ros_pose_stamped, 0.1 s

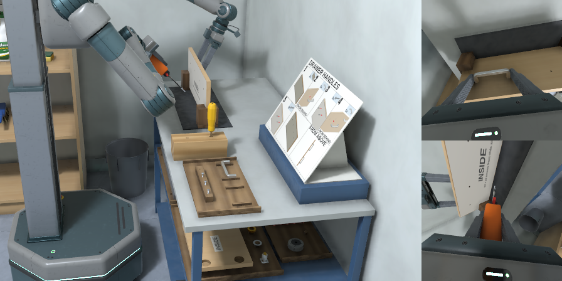R 395 161 160, 55 51 -65, -73 -9 -68, 42. L 576 207 146, -43 -1 -90, 0 -100 1, 105. Base. Camera 160 -1990 902, 19 87 -45, 98 -20 3
right_pose: {position: {x: 0.3945, y: 0.1614, z: 0.1602}, orientation: {x: -0.733, y: 0.539, z: -0.078, w: 0.408}}
right_gripper: {position: 0.0418}
left_pose: {position: {x: 0.5762, y: 0.2074, z: 0.1461}, orientation: {x: 0.976, y: -0.002, z: -0.220, w: 0.003}}
left_gripper: {position: 0.1053}
base: {forward: 0.0000, left: 0.0000, turn_left: 0.000}

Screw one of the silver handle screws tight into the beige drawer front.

right_pose: {position: {x: 0.3710, y: 0.1812, z: 0.1508}, orientation: {x: -0.709, y: 0.486, z: -0.130, w: 0.494}}
right_gripper: {position: 0.0315}
left_pose: {position: {x: 0.5758, y: 0.2070, z: 0.1463}, orientation: {x: 0.975, y: -0.003, z: -0.220, w: 0.002}}
left_gripper: {position: 0.0954}
base: {forward: 0.0000, left: -0.0001, turn_left: 0.000}
